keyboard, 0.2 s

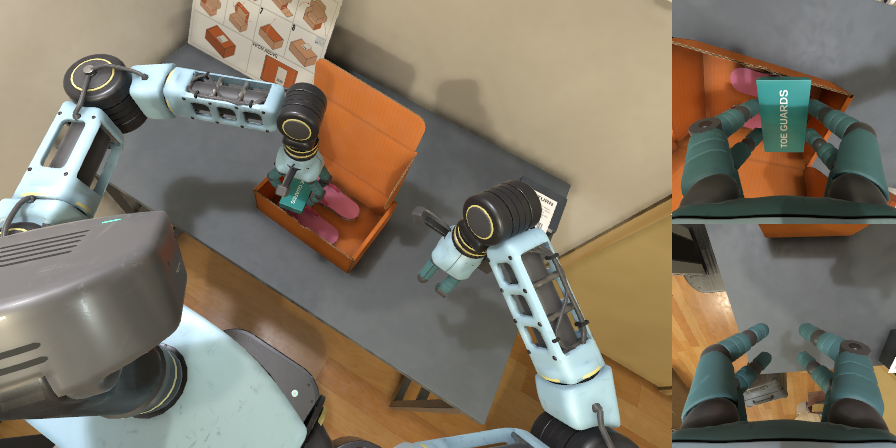R 245 603 213, 0 100 0, 59 0 81, 30, tips 19 -23 131, 19 23 131, -19 23 131, -19 -23 131. L -6 661 399, 0 100 0, -94 0 35, 45, tips 19 30 130, 19 -31 131, -19 -30 131, -19 31 131. Base. Camera 1564, 9 90 44, 99 -11 0

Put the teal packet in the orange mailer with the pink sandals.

L> d39 f10 s14 e8 x15
